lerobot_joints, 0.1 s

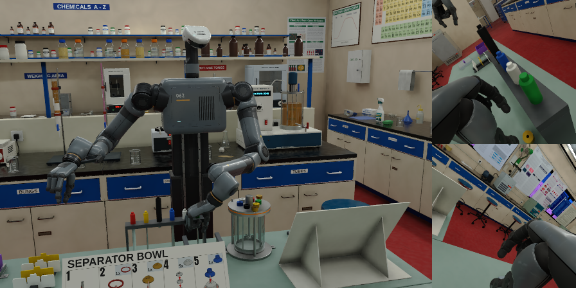R joints -29 37 15 120 12 -44 36, 449 -529 297, 31 -14 -94, 85 -39 34, 19, tips 17 22 123, 26 71 125, 6 43 75, -13 40 67. L joints 21 12 -42 88 58 -72 -51, 434 -60 126, -12 -5 -99, 8 100 -6, 22, tips 17 -20 124, 26 -73 125, 6 -44 75, -13 -40 67. Torso joints 827. Base. Camera 1777 -259 730, -96 20 -20, 21 98 -2
{"right_j1.pos": -29.0, "right_j2.pos": 37.4, "right_j3.pos": 14.9, "right_j4.pos": 120.5, "right_j5.pos": 12.3, "right_j6.pos": -44.3, "right_j7.pos": 36.0, "right_grip.pos": 19, "right_thumb_x.pos": 16.6, "right_thumb_y.pos": 21.8, "right_thumb_z.pos": 123.3, "right_index_x.pos": 25.7, "right_index_y.pos": 70.7, "right_index_z.pos": 124.7, "right_middle_x.pos": 5.6, "right_middle_y.pos": 43.4, "right_middle_z.pos": 75.0, "right_ring_x.pos": -13.1, "right_ring_y.pos": 40.5, "right_ring_z.pos": 66.6, "left_j1.pos": 20.5, "left_j2.pos": 12.4, "left_j3.pos": -41.7, "left_j4.pos": 87.8, "left_j5.pos": 58.2, "left_j6.pos": -72.0, "left_j7.pos": -50.8, "left_grip.pos": 23, "left_thumb_x.pos": 16.9, "left_thumb_y.pos": -19.6, "left_thumb_z.pos": 123.6, "left_index_x.pos": 25.9, "left_index_y.pos": -72.6, "left_index_z.pos": 125.0, "left_middle_x.pos": 5.6, "left_middle_y.pos": -43.7, "left_middle_z.pos": 75.2, "left_ring_x.pos": -13.1, "left_ring_y.pos": -40.2, "left_ring_z.pos": 66.9, "t1.pos": 827.4, "forward.pos": 0.0, "left.pos": 0.0, "turn_left.pos": 0.0}

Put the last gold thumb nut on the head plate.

{"right_j1.pos": -29.0, "right_j2.pos": 37.3, "right_j3.pos": 14.9, "right_j4.pos": 120.4, "right_j5.pos": 12.3, "right_j6.pos": -44.3, "right_j7.pos": 36.0, "right_grip.pos": 20, "right_thumb_x.pos": 16.8, "right_thumb_y.pos": 22.3, "right_thumb_z.pos": 123.5, "right_index_x.pos": 25.6, "right_index_y.pos": 70.2, "right_index_z.pos": 124.8, "right_middle_x.pos": 5.6, "right_middle_y.pos": 43.4, "right_middle_z.pos": 75.1, "right_ring_x.pos": -13.1, "right_ring_y.pos": 40.4, "right_ring_z.pos": 66.7, "left_j1.pos": 24.8, "left_j2.pos": 11.3, "left_j3.pos": -48.7, "left_j4.pos": 77.4, "left_j5.pos": 60.7, "left_j6.pos": -64.2, "left_j7.pos": -53.2, "left_grip.pos": 23, "left_thumb_x.pos": 17.0, "left_thumb_y.pos": -19.6, "left_thumb_z.pos": 123.7, "left_index_x.pos": 25.8, "left_index_y.pos": -72.8, "left_index_z.pos": 125.0, "left_middle_x.pos": 5.6, "left_middle_y.pos": -43.8, "left_middle_z.pos": 75.2, "left_ring_x.pos": -13.1, "left_ring_y.pos": -40.2, "left_ring_z.pos": 67.0, "t1.pos": 827.9, "forward.pos": 0.0, "left.pos": 0.0, "turn_left.pos": 0.0}
